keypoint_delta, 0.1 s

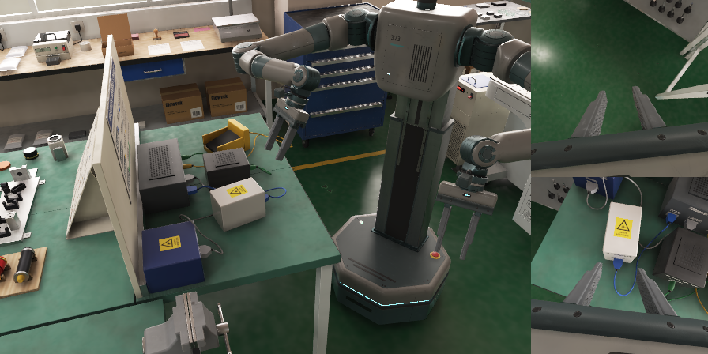R -1 750 1202, -41 89 -22, -47 0 88, 65. L 439 796 776, -21 91 -37, -87 0 50, 49. Base. Camera 968, -2 58 82, 100 4 0

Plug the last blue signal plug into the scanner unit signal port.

R502493500499501502499500502 L500500500 B500500500
